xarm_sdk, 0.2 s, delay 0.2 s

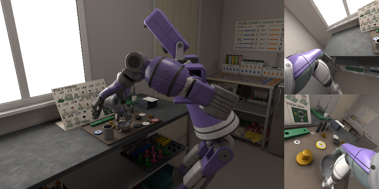R 446 -30 45, 0 0 -100, -38 -93 0, 83, tips 15 -2 125, 21 95 125, 4 96 126, -13 91 121. L 329 452 321, 0 0 -100, -100 -9 0, 96, tips 15 12 123, 21 -106 124, 4 -106 125, -13 -107 122. Base. Camera 80 1129 611, 19 -94 -29, -98 -18 -3
right.set_servo_cartesian([445.7, -30.3, 45.1, -180.0, 0.0, -22.1])
right.set_gripper_position(732)
right.move_thumb(15.1, -1.8, 124.9)
right.move_index(21.1, 95.5, 125.5)
right.move_middle(4.0, 96.2, 125.5)
right.move_ring(-12.7, 90.6, 121.3)
left.set_servo_cartesian([329.1, 452.4, 321.5, 180.0, -0.1, -85.1])
left.set_gripper_position(850)
left.move_thumb(15.1, 12.0, 123.1)
left.move_index(21.1, -105.7, 124.2)
left.move_middle(4.0, -106.2, 125.3)
left.move_ring(-12.5, -106.9, 121.5)
base.move(0.0, 0.0, 0.0)

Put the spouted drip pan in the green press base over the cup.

right.set_servo_cartesian([445.5, -30.3, 88.1, -179.9, 0.1, -22.1])
right.set_gripper_position(599)
right.move_thumb(15.1, 20.8, 126.0)
right.move_index(20.4, 80.6, 126.5)
right.move_middle(4.2, 88.5, 125.5)
right.move_ring(-12.7, 89.6, 121.3)
left.set_servo_cartesian([328.9, 452.4, 321.5, 180.0, -0.1, -85.1])
base.move(-0.1, 0.2, 0.0)
